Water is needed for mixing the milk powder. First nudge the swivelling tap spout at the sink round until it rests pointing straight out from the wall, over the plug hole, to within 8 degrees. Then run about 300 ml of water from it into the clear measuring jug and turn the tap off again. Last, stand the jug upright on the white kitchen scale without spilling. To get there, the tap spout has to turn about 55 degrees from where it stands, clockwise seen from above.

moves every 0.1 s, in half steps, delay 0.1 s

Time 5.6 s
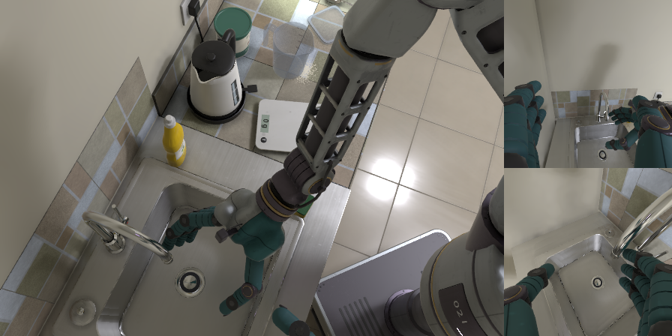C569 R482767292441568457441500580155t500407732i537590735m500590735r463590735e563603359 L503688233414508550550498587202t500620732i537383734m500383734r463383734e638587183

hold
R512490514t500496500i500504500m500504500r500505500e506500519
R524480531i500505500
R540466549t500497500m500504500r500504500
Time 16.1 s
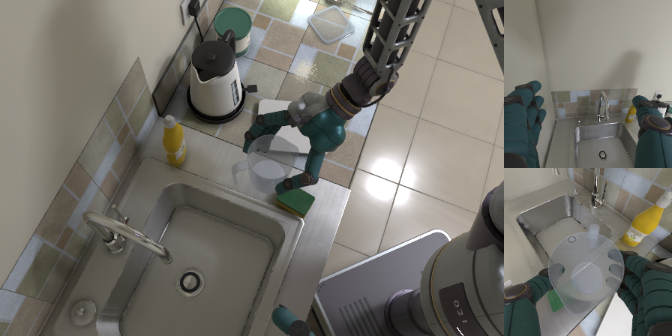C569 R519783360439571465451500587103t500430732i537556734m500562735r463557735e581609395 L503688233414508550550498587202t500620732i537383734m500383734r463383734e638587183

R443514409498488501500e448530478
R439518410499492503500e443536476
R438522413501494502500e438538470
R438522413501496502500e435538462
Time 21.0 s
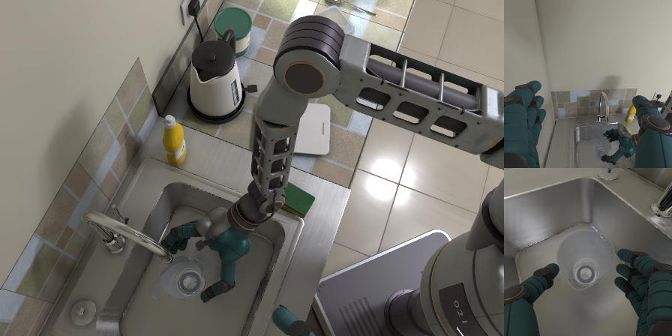C569 R469836304443571458441500580132t500418732i537578735m500579735r463578735e531665366 L503687233414507550550498587202t500620732i537383734m500383734r463383734e638586183

R541448526
R533458521e520470527 L504496498
R518476512e513488521
Re506496510
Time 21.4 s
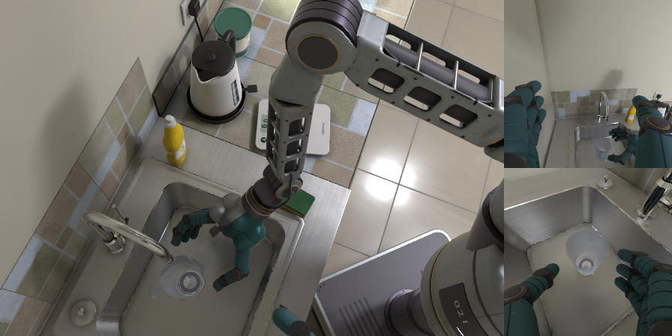C569 R477826310443571458440499580132t500418732i537578735m500579735r463579735e536655370 L504688233414508550550498587202t500620732i537383734m500383734r463383734e638586182

R501496497
hold
hold
hold
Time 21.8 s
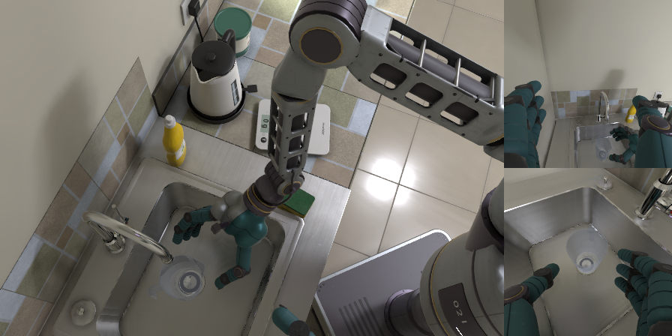C569 R478825310444571458440500580132t500418732i537578735m500579735r463579735e537654371 L503688233414508550550498587202t500620732i537383734m500383734r463383734e638587183

R502494499
R501494497
hold
hold
hold
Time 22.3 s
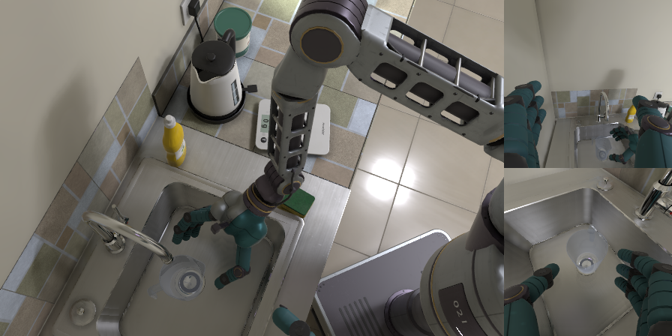C569 R478824310444571457440500580132t500418732i537578735m500579735r463579735e537654371 L504688233414508550550498587202t500620732i537383734m500383734r463383734e639587183

R497478514501502502500t500504500i500497500m500498500r500497500
R490456528499504503500t500509500i500492500m500492500r500492500
R483434544499506503500t500512500i500488500m500489500r500488500e529450527
R480424551499508503500i500488500m500489500r500488500e537440532
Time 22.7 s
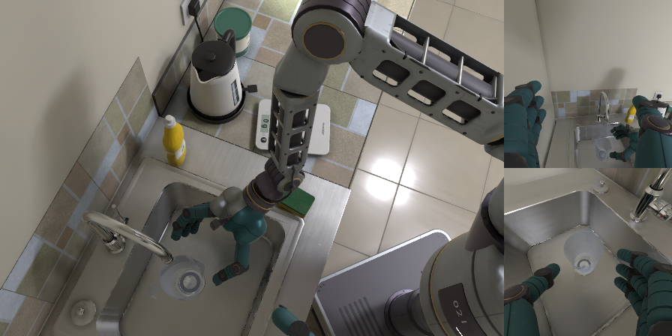C569 R476821313442570458441500581127t500421732i537576735m500577735r463576735e538650372 L503688233414508550550498587202t500620732i537383734m500383734r463383734e638587183

R478416557499510503500t500506500i500488500m500488500r500488500e541438531
R475414556497508503500t500504500i500488500m500488500r500488500
R469414552497508503500t500508500i500488500m500488500r500488500
R462418550497510503500t500511500i500488500m500488500r500488500
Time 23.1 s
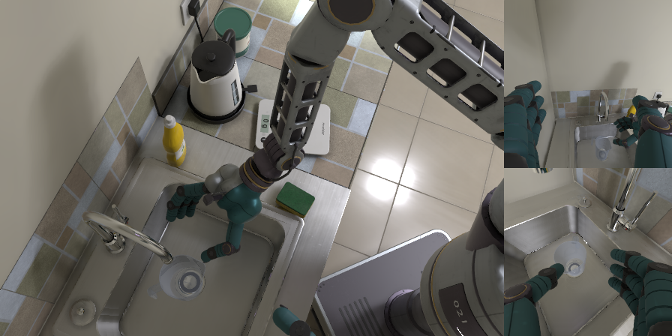C569 R471804324438569462447499585103t500430732i537561735m500562735r463561735e547636378 L504687233414507550550498587202t500620732i537383734m500383734r463383734e638586183

R450420540497510503500t500512500i500488500m500488500r500488500
R440422533498510505500t500512500i500488500m500488500r500488500e527466508
R433422526498510505500t500512500i500488500m500487500r500488500e523470503
R429426523498510505500t500512500i500489500m500487500r500488500e516474498
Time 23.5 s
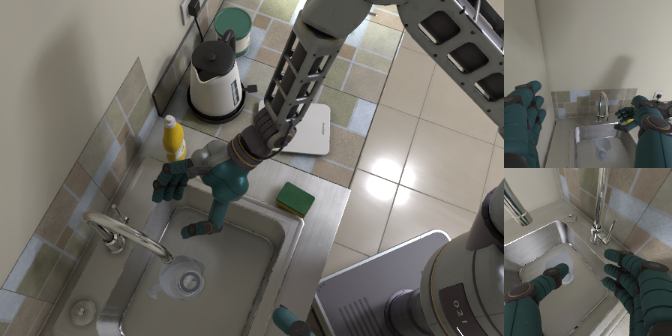C569 R461789334435567465453500588077t500442732i537546735m500548735r463546735e555625381 L503688233414508550550498587202t500620732i537383734m500383734r463383734e638587183

R428432515498508505500t500512500i500495500m500494500r500495500e508482494
R429444512500508504500t500512500i500496500m500495500r500496500e501492491
R432468504500508504500t500502499m500497499e486508488
R439490495t500507498i500493499m500493499r500493499
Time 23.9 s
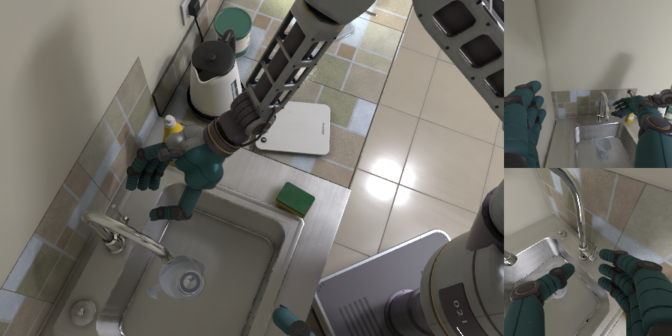C569 R445776338431565468459500591052t500456732i537537735m500537735r463537735e558620380 L504688233414508550550498587202t500620732i537383734m500383734r463383734e638586183

R452512488t500504500i500499500m500499500r500499500
R464520487t500506499i500498499m500498499r500498499
R484516492t500511498i500496499m500496499r500496499
Rt500499500i500501500m500502500r500501500
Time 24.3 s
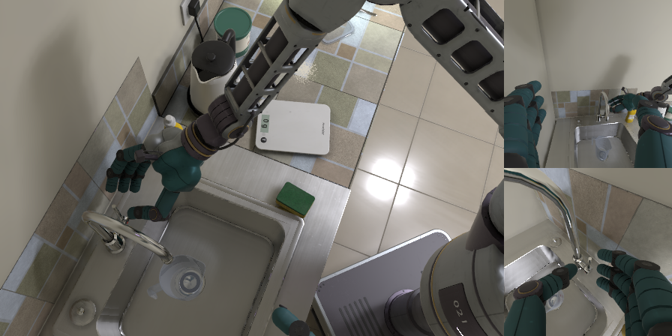C569 R434777337431565469460501592043t500462731i537533734m500533734r463533734e553626379 L503688233414508550550498587202t500620732i537383734m500383734r463383734e638586183

Rt500499501
Ri500504501r500504501
hold
L502498499
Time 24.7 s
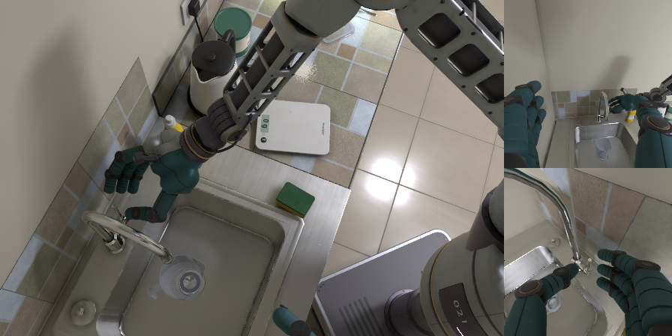C569 R433778336430564470461500592043t500463731i537534734m500534734r463534734e552626378 L504687233414508550550498587202t500620732i537383734m500383734r463383734e638586183

R502498499
hold
hold
hold
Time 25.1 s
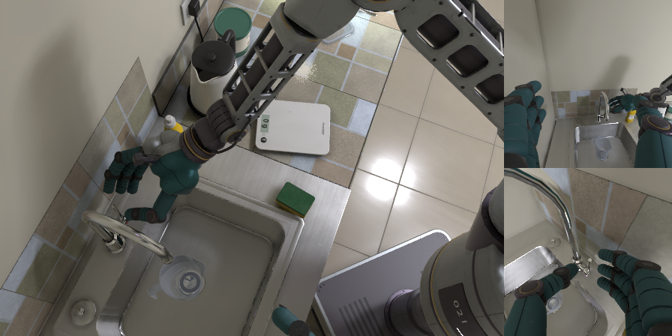C569 R433778336430564470461500592043t500463732i537535735m500535734r463535735e552627378 L503688233414508550550498587202t500620732i537383734m500383734r463383734e638586183

R492510497t500504500i500495500m500496500r500495500
R480524493
R469536489t500504500i500495500r500495500
R467536488t500504500i500495500m500496500r500495500
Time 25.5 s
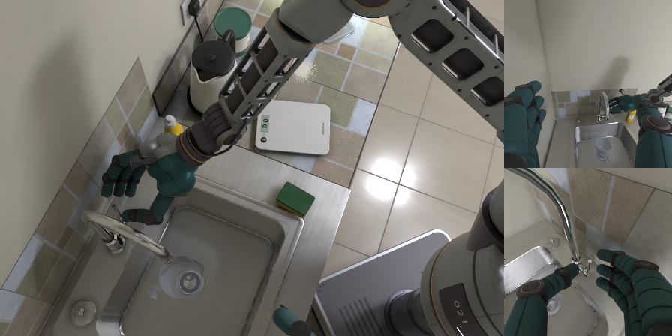C569 R430782335430564470460500592037t500466731i537531735m500531734r463531735e550630377 L504688233414508550550498587202t500620732i537383734m500383734r463383734e638586183

R471530488t500504500i500495500m500496500r500495500e471544488 L504496498
R478522489t500504500i500495500m500496500r500495500e476538488
R485512491t500504500i500495500m500496500r500495500e483526490
R491504493t500504500i500495500m500496500r500495500e486518488
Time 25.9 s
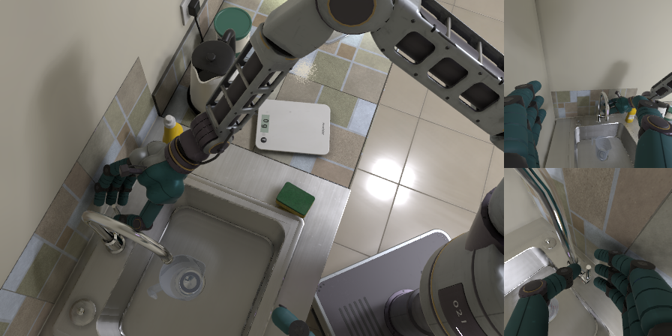C569 R424789333430565469460500592029t500470731i537525735m500527734r463525735e545638376 L503688233414508550550498587202t500620732i537383734m500383734r463383734e638586183

Rt500504500i500495500m500496500r500495500e490512491
Rt500504500i500495500m500496500r500495500
Rt500504501i500495500m500496501r500495500
Rt500504501i500495500m500496501r500495500
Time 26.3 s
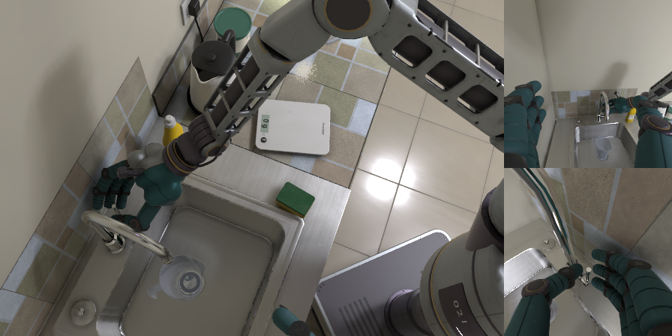C569 R423790333430564470460500592020t500474731i537519735m500523734r463519735e544640375 L503688233414508550550498587202t500620732i537383734m500383734r463383734e638586183

Rt500504500i500495500m500495500r500495500
Rt500505500i500495500m500494500r500495500
Rt500506500i500495500m500494500r500495500
R504496498i500495500m500495500r500495500
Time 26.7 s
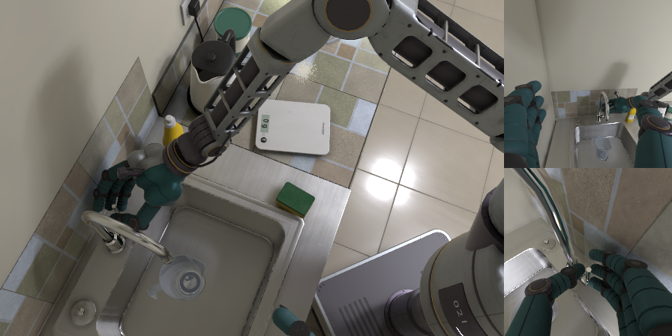C569 R423790333430564470461500592009t500479732i537514735m500517735r463514735e544639375 L504688233414508550550498587202t500620732i537383734m500383734r463383734e638586183

Rt500505500i500496500m500494500r500496500
Rt500505500m500494500
Rt500506497i500498498m500496498r500497498
Rt500511494i500495497m500494496r500495497
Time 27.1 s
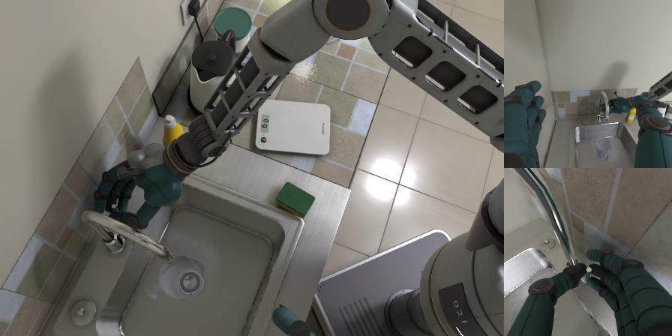C569 R423790333430564470461500592001t500483733i537509735m500513736r463510735e544639375 L503688233414508550550498587202t500620732i537383734m500383734r463383734e638586183

Rt500515492i500494497m500492495r500492496
Rt500515493i500494498m500491496
Rt500517492i500495498m500489496r500491497
R513494499t500518491i500496498m500489495r500491496
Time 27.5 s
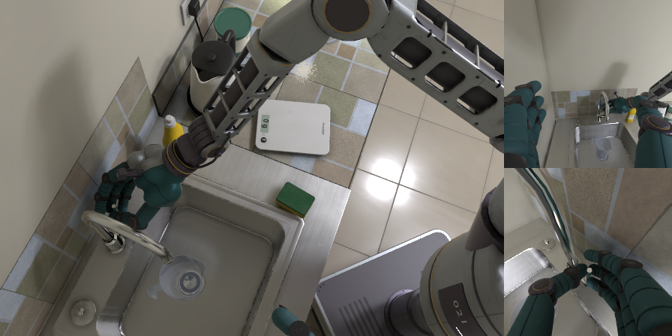C569 R423790332430564470460500592000t500486731i537503731m500512734r463509734e543639374 L503688233414508550550498587202t500620732i537383734m500383734r463383734e638586183

R522496495m500488495r500490496
R533500491
R542502487
R546508485t500517492i500499500r500487495
